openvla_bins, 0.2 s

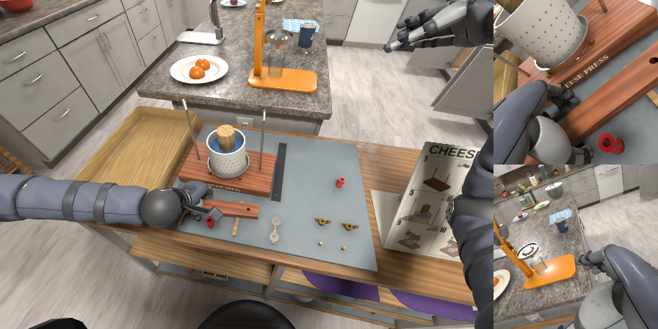R 292 -247 409, -67 1 74, 57 -64 52, 96, tips 15 -12 123, 21 106 124, 4 106 125, -13 107 122, -28 104 102. L -129 128 622, 0 63 77, -20 76 -62, 57, tips 15 -17 125, 24 -97 125, 6 -82 126, -10 -40 67, -22 -39 60. Base. Head 2 51. Camera 599, 0 -63 -77

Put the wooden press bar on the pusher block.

128 128 128 128 128 128 255 128 128 128 128 128 128 128 128 128 128 128 128 128 128 128 129 127 129 128 128 128 141 128 124 128 128 128 128 128 124 128 128 128 128 128 128 128 128 128 128 128 128
